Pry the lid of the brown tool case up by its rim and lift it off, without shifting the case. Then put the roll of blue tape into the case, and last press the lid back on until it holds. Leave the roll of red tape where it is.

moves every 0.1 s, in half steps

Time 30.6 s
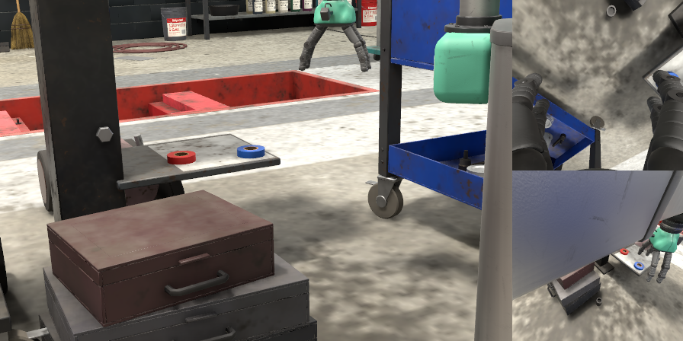C516 R544556671500600500406500535126t518426647i518574647m482574647r482426647e555494648

Rt500501500i500499500m500499500r500501500
R485500489502508499500t500509500i500491500m500491500r500509500
R460500472502520499500t500512500i500488500m500488500r500512500
R433500450504532500500t500511500i500489500m500489500r500511500
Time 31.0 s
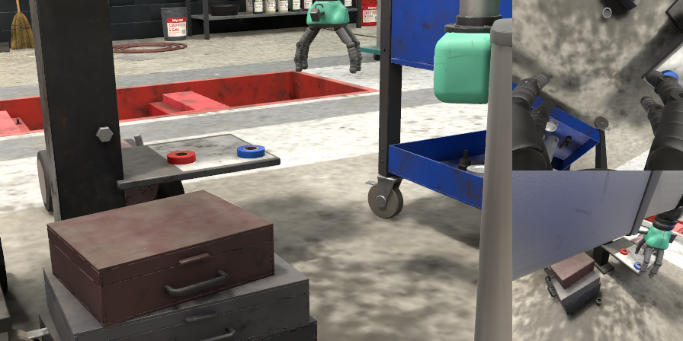C516 R538556666501600501410500544110t518437647i518563647m482563647r482437647e551494645

R415500434506544499500t500507499i500490499m500490499r500510499
R409500424507548501500t500506500i500489500m500489500r500511500
R409500419508550503500t500505500i500489500m500489500r500511500
R414500415506550504500t500506500i500495500m500495500r500505500
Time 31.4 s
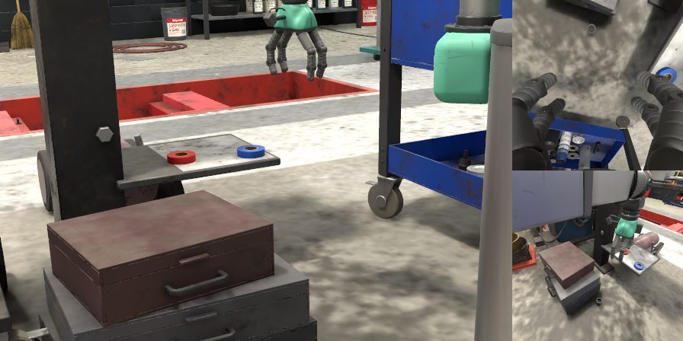C516 R518556649501600507433496574090t518445647i518550647m482550647r482450647e534494627

R417500414506550504500t500507500i500496500m500496500r500504500
R420498410507552506500t500508500i500496500m500496500r500504500
R423498407508552508500t500503501i500489500m500489500r500511500
R426498403507550510500t500520499i500464494m500464494r500536494
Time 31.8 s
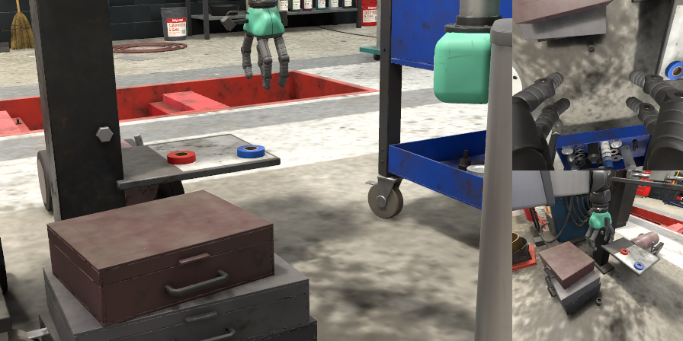C516 R500555628501599512466489594073t518453647i518542647m482542647r482458647e520494606

R432498401506550513500t500502500i500501500m500501500r500499500
R437498399506552513500
R438498396504552514500
R444498394504552514500
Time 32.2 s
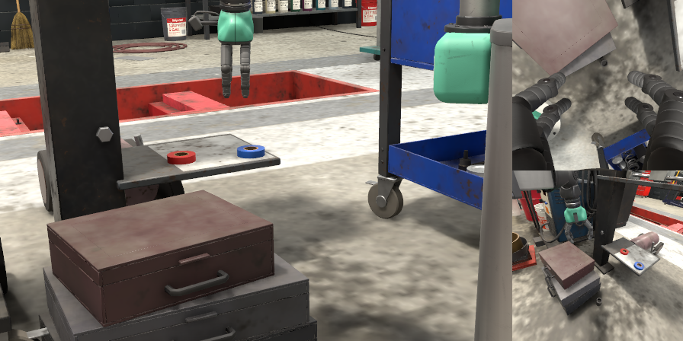C516 R486555605497598517506483598074t518454647i518545647m482545647r482455647e510494584

R449498391503552516500
R453498390503552518500
R457498388501554517500
R462496386500554520500
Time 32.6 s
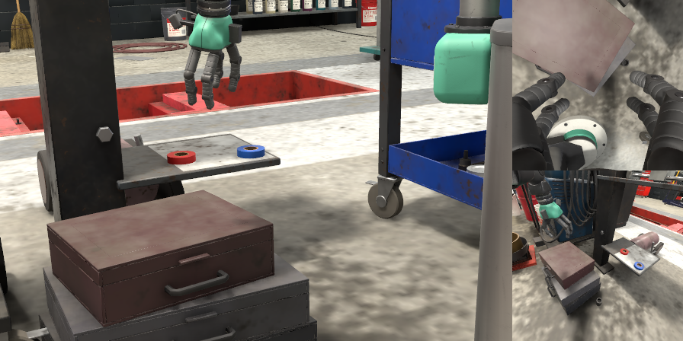C516 R476554580492597522547484587076t518454647i518546647m482546647r482454647e504495560

R466496386498552520500
R474496389496550521500
R478498398495546519500
R485498415496538517500
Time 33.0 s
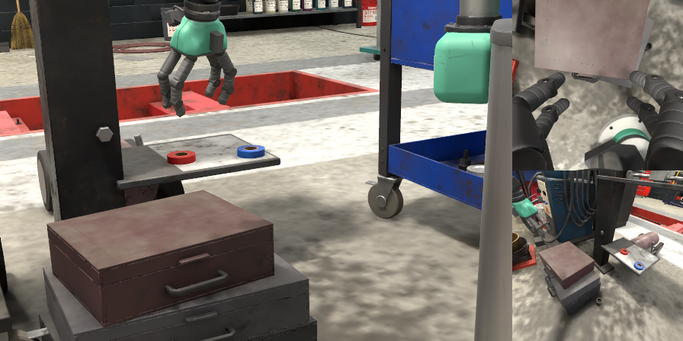C516 R470553557486596524577495564076t518454647i518546647m482546647r482454647e503494538

R490498435497528512500
R496498460497518508500
R498500486
hold
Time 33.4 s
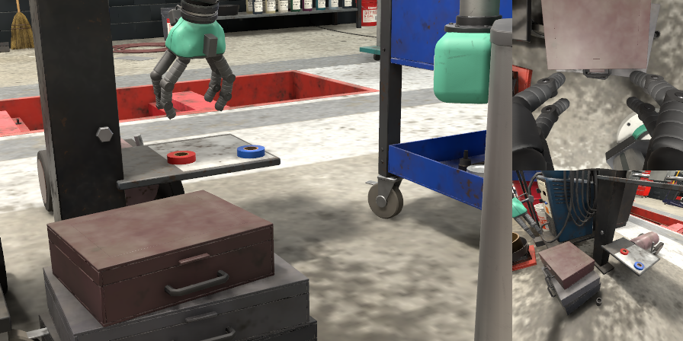C516 R469553549484596525583500555076t518454647i518546647m482546647r482454647e504494529

hold
hold
R500502500
R500510500e502510499
R500520500e502520499
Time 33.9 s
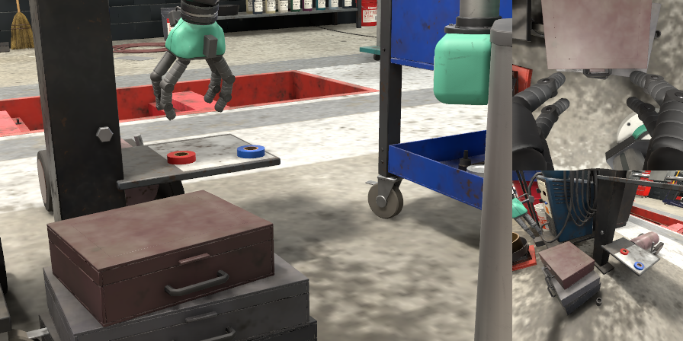C516 R469554549484596524583500555076t518454647i518546647m482546647r482454647e504495529

R500530500e502530499
R500538500e502538499
R500546500e501542502
R500552500e499542503
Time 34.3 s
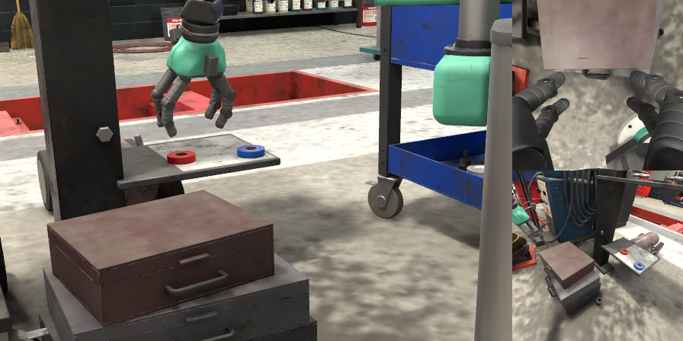C516 R469562549484596524583500555076t518454647i518546647m482546647r482454647e504503529

R500556500e498542505
R500554500e501542502
R500554500e501542502
R500552500e502542499
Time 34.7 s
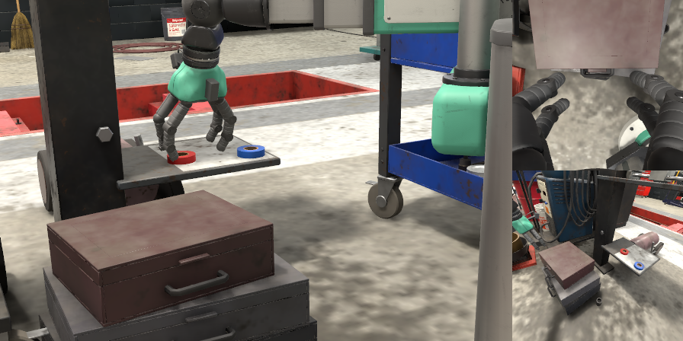C516 R469572549485596523583500555076t518454647i518546647m482546647r482454647e503513530

R500556500e501542502
R500554500e501542502
R500554500503500503500e503542501
R500554500e502542499
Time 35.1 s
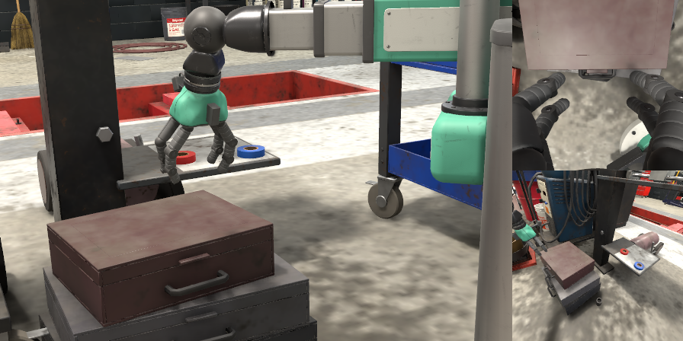C516 R469582549485596523583500555076t518454647i518546647m482546647r482454647e503523530

R500554500e500542500
R500554500e500542500
R500556500e499542503
R500554500e500542500
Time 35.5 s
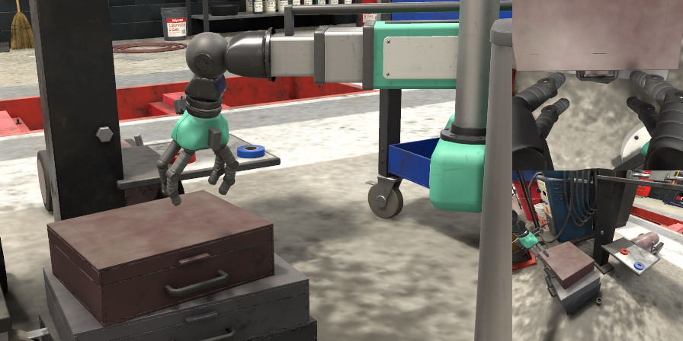C516 R469592549485596523583500555076t518454647i518546647m482546647r482454647e503533530

R500554500e500542500
R500554500e500542500
R500554500e498542501
R500554500e500542500
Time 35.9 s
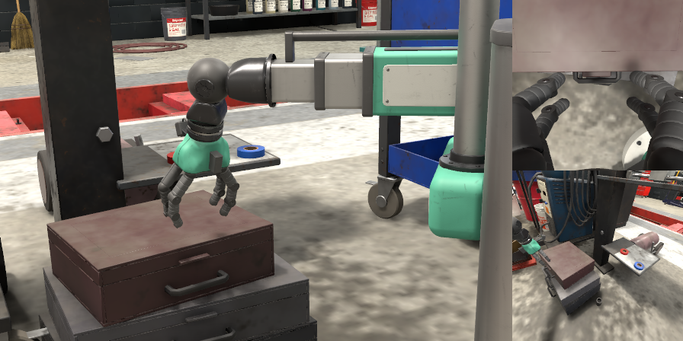C516 R469602549485596523583500555076t518454647i518546647m482546647r482454647e503543530

R500554500e500542500
R500552500e500542500
R500544500e503542497
R500534500e503536497
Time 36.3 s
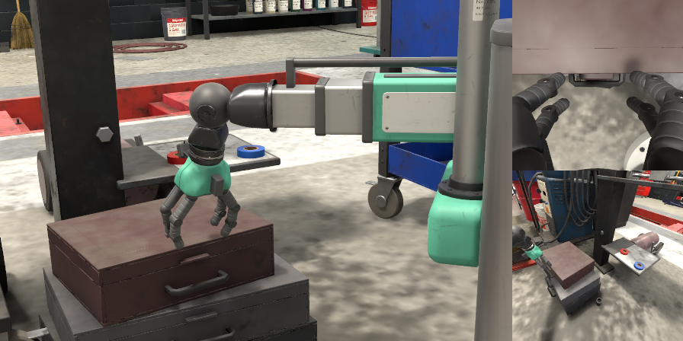C516 R469612549484596524583500555076t518454647i518546647m482546647r482454647e504553529

R500520500e502520499
hold
hold
hold
hold
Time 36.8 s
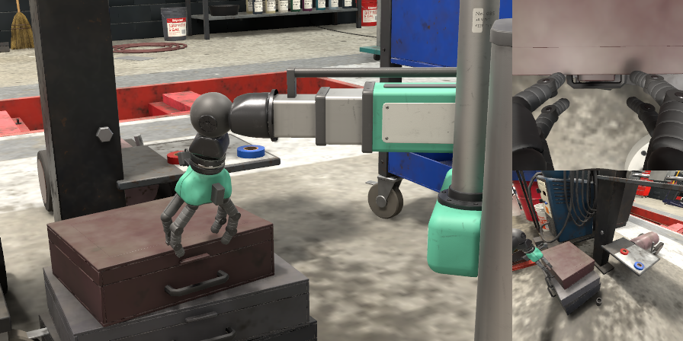C516 R469615549484596525583500555076t518454647i518546647m482546647r482454647e504556529

R504502489497502499500
R507502482497504497500
R507502486
hold
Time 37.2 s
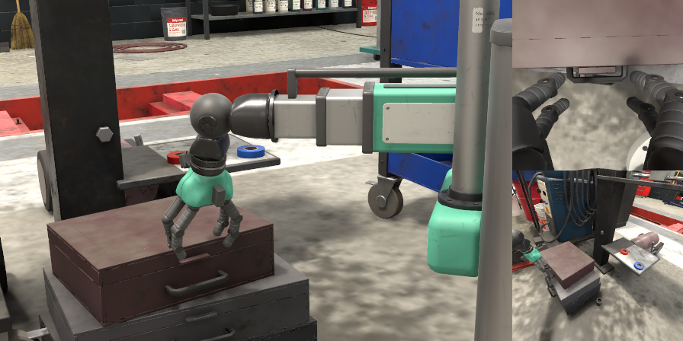C516 R471615547485596523584500554076t518454647i518546647m482546647r482454647e504556528

R500500500
hold
hold
R500510500e501510502
R500528500e501528502
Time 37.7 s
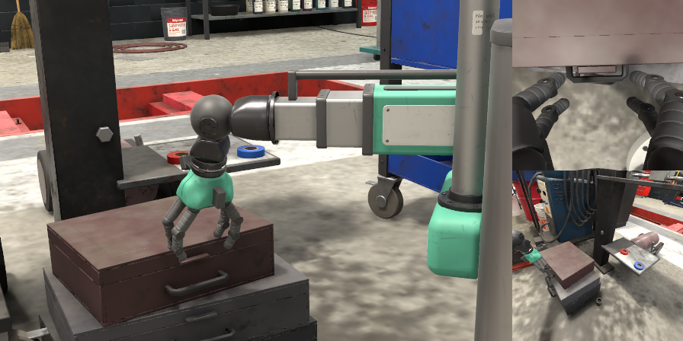C516 R471617547485596523584500554076t518454647i518546647m482546647r482454647e504557528

R500542500e501540502
R500546500e501544502
R500542500e500542500
R500528500e500528500
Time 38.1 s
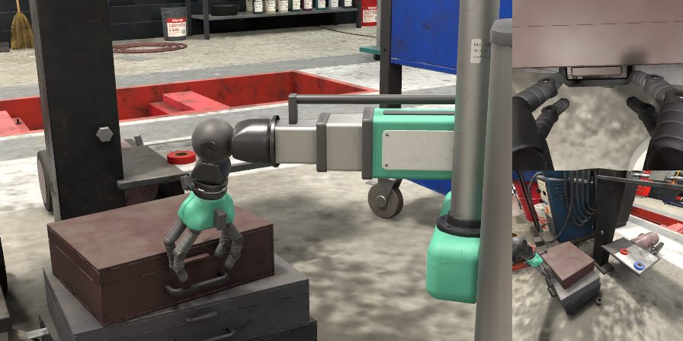C516 R471626547485596523584500554076t518454647i518546647m482546647r482454647e504566528

R500510500
hold
hold
hold
R498502505
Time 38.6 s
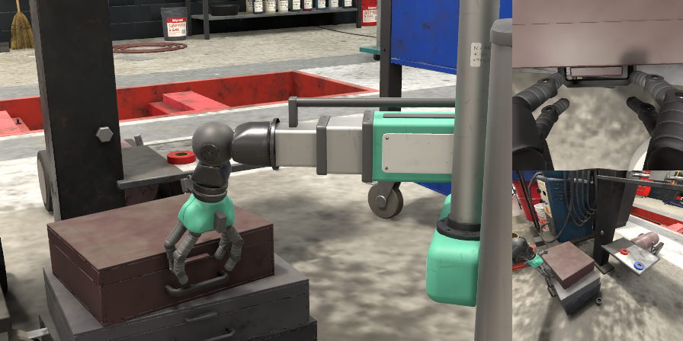C516 R471626547485596523584500554076t518454647i518546647m482546647r482454647e504567528

R495502509
hold
hold
hold
Rt500508500i500492500m500492500r500508500
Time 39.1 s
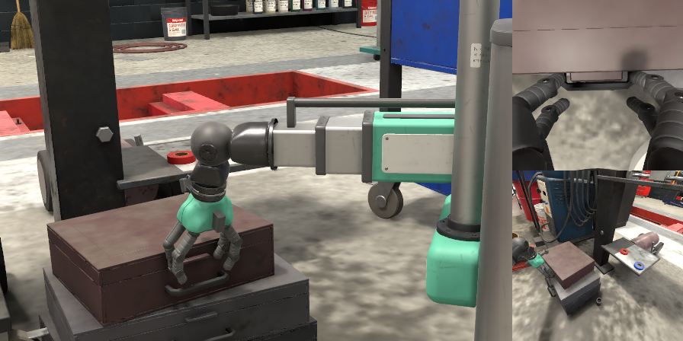C516 R470627548485596523584500554075t518454647i518546647m482546647r482454647e503567529

Rt500511500i500488500m500488500r500512500
Rt500511500i500488500m500488500r500512500
Rt500512500i500488500m500488500r500512500
Rt500499500i500500499m500488500r500512500
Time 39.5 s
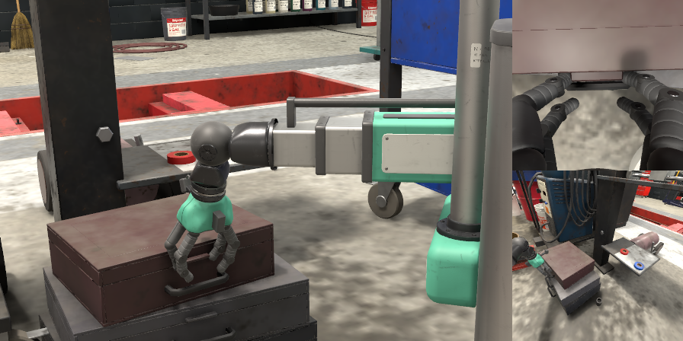C516 R470627548485596523584500554056t518464648i518536647m482531647r482469647e503567528

Ri500500499m500487499r500513499
Rt500512497i500485497m500488497r500511497
Rt500533489i500459485m500467484r500533484
Rt500547478i500441466m500453466r500547466
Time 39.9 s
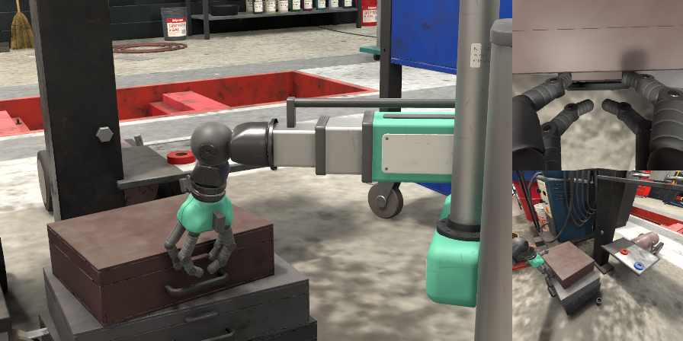C516 R470627548485596523584500554053t518465646i518534646m482506639r482494639e503567528

Rt500550474i500437459m500459467r500542467
Rt500552473i500436457m500466474r500534474
Rt500551473m500467475r500533475
R503500501498500501500
Rr500534474
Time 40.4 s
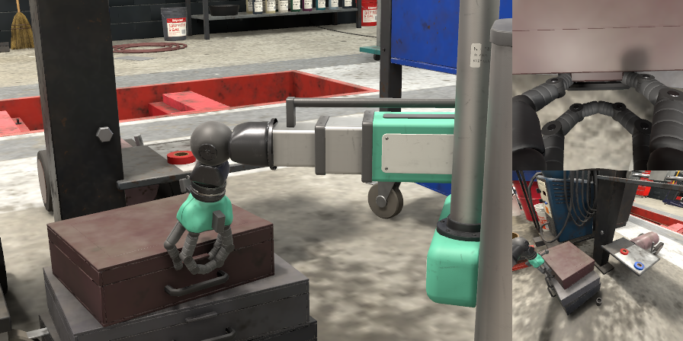C516 R470627548485596522584500554052t518466646i518534646m482504638r482495638e503567529

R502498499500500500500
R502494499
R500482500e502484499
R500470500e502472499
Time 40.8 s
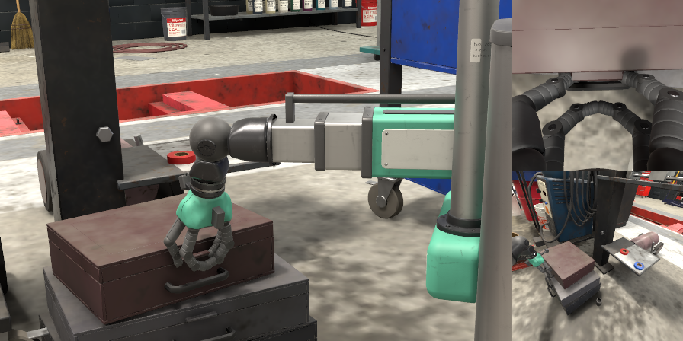C516 R470624548486596522584500554052t518466646i518534646m482505638r482496638e503566529

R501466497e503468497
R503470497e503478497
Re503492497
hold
